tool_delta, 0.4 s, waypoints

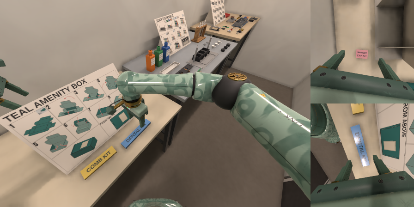R -85 449 293, -1 100 -1, -76 0 65, 63. L -545 357 327, 27 95 19, 58 0 -82, 100. Base. Head 0 49. Camera 1335, 0 75 66, 100 0 0

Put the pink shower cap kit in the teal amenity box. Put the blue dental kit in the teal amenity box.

R501500503500500499500 L417516583504504489500 B500500500
